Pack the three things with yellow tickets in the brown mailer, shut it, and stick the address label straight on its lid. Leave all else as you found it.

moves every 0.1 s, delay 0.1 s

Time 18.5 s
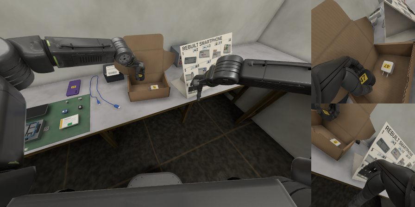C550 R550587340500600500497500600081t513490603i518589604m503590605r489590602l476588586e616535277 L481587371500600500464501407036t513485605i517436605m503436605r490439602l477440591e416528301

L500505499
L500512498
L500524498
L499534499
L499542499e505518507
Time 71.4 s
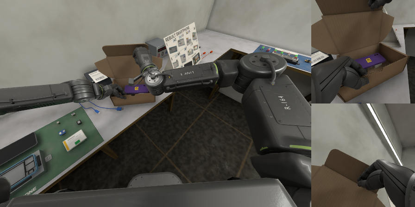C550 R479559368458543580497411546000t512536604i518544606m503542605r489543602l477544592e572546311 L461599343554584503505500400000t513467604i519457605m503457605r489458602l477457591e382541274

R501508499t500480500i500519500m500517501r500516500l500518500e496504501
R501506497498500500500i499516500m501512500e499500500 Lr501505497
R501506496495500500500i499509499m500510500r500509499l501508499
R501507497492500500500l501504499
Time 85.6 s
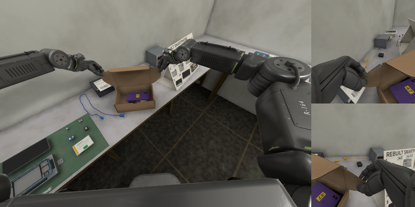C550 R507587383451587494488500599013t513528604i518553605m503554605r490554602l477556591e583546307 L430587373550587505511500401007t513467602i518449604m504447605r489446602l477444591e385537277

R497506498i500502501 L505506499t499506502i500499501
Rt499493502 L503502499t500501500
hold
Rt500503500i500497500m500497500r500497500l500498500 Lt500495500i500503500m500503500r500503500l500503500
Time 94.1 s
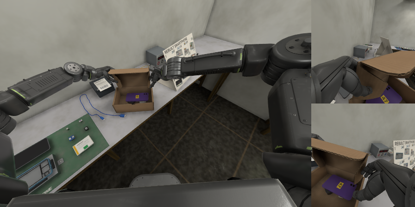C550 R496592362450587500501500600046t512510605i518568605m503569605r489569602l477571592e583531305 L448592374574567495483512402029t511488605i518443606m504449606r490449602l477449591e389558283

R502500499500499500500 L501498502t503476495i499512497m500504498
L501498502t502477494i499511497m500506497r500504498
Ri500500501 Lt501485496i499511497m500509497r500503499l500501500
Lt500494499i500508498l500505500
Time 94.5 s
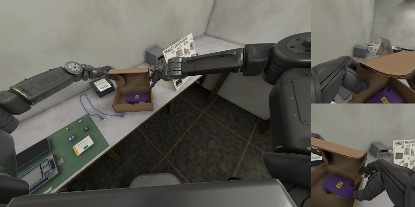C550 R497592362450587500500500600045t512510605i519567605m503569605r489569602l477571592e583531305 L448592375574567495483512402005t513470602i517452604m504453603r489454601l477450591e389558284

R501499498i499501500 Lt500495499i500509497m500503500
R501501496501500500500 L501499497503500500500t500495498i500507497
R502502494502499501500i500502500 L501500494506500500500t500491498i500508498m500503500l500503500
R502506491504498501500 L502501489511500501500i500507498
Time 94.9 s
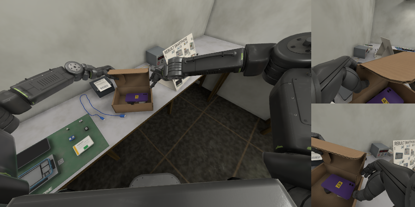C550 R497592361450587500500500600045t512510605i517567605m503569605r489569602l477571592e583531305 L448592375574567496483514402004t512471603i517455604m503455604r489454601l477455591e389559283

R503509487505498501500 L503502485516500502500t499491497m500504499l500502500
R504512485505497501500i500502500 L504504482519500503500t499488496i500509496m501505498r500501500
R504513484506497501500 L504505481521500503500t500486495i499510496l500501500
R504515485506497501500 L504507481522501503500t500484494i499511495m501505497
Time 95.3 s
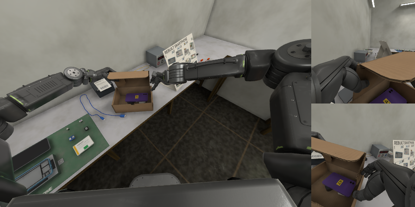C550 R498595358449586504497494600046t512510605i517569606m503569605r489569602l477571592e587536304 L449593371573568509483531407003t512471603i518455604m504456604r489455601l477457592e384563276

R504516485506497500500 L504508482523501503500r500501500
R504517486506496500500i501500500 L504510482523500503500t500485494m500506497
R505518487506496500500 L504511483523500503500t499485494r500501500
R505518489506497501500e508520497 L504512484522500503500e509552476
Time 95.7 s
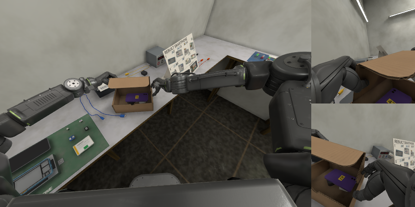C550 R499601353449586508494487599046t512510605i517570606m503569605r489569602l477571592e591543303 L449595366571565526481554418002t512471603i517455604m504456604r489456601l477458592e382574268

R505518490506497501500i501499499e507519497 L503512485521500503500e513553476
R504515492505497501500i501498499 L502511488517500502500r500501500
R503511494504498500500 L501509491513500501500
R503506497 L501506495508500501500
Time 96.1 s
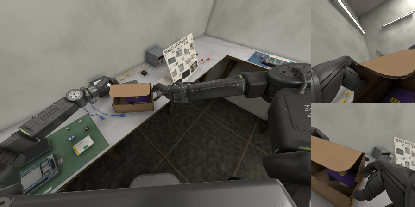C550 R500606351448585512490480598046t512510605i518568605m503569605r489569602l477571592e593548302 L450598363570559540479570432002t512470603i517455604m504456604r489457601l477458592e386588261

Ri499500501 L500504497t498486495m500507496r500501499
hold
hold
hold
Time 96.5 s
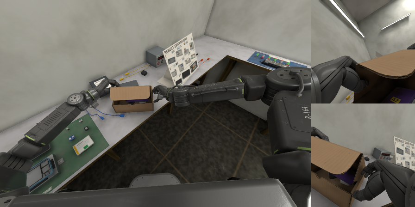C550 R500607350448585513490479597046t512510605i517568606m503569605r489569602l477571592e593549302 L450599362569558543479574436002t512470603i517455604m503456604r489458601l477458592e387591260

hold
hold
R499499499
hold
Lt497487495m501508496
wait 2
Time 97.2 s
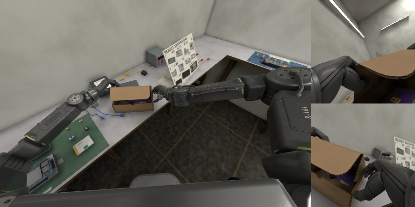C550 R500607350448585513490479597046t512510605i517568606m503569605r489569602l477571592e593549302 L450599362569557543479574436003t512470603i517455604m505456604r489458601l477458592e387591260

R503495500t500494500i500506500m500506500r500505500l500503500
R506489500501500500500t500491500i500509500m500509500r500509500l500506499
R508477500503501499500
R508464498505502497500e506477494 Lt496487495i500511496m499509495
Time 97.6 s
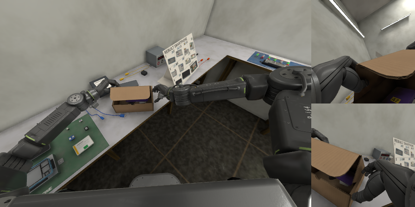C550 R501604350449585514490478597061t512503605i517576606m503576605r489577602l477576591e595547301 L450599362569557543479574436003t512471603i517455604m505456604r489458601l477458592e387591260

R500453495508504495500e498471498
R489449490511505494500e488466503
R473453485513506493500
R459462482514506493500 Li499509496m502508495
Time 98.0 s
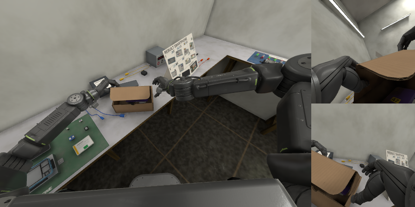C550 R499588349455586526493468594063t512501605i517577606m503578605r489578602l477577591e591537302 L449599362569557543479574436002t512471604i518455605m502458604r489458601l477458592e387591260

R446474483512505493500e438482524
R438485486510504495500e428490524
R435494493506503497500e427498520
R435501499e429503514 L501501499
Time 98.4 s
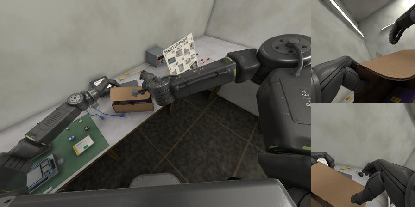C550 R480582345463585538495458590063t512501605i517577606m503578605r489578602l477577591e570533310 L450599362569557543479574436003t512471604i518455605m505457604r489458601l477458592e387591260

R442506505502501500500
R452511509501500500500
R468515510
R482518511
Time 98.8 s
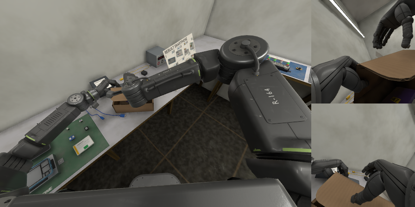C550 R463585348464585539496456590063t512501605i517577606m503578605r489578602l477577591e552536313 L450599362569557543479574436003t512471604i518455605m505457604r489458601l477458592e387591260

R493519511
R498520512e495514502
R500519513e495510501 L501501499501500500500
R500518512e496511501 L501502498502500500500m499509494
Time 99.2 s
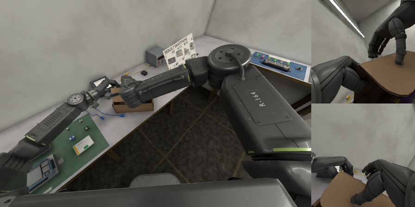C550 R461591352464585539496456590064t512500605i517577606m503578605r489578602l477577591e549540314 L450599362569557544479574436003t511472604i518456605m505457604r489458601l477458592e387591260

R500518509e496512501 L501505496506500501500
R501518504 L502507494510500501500
R501520499 L502509493514500501500t499491497i499504498m501505497r500499501
R502521495t499503500 L502511492516500501500t499490496
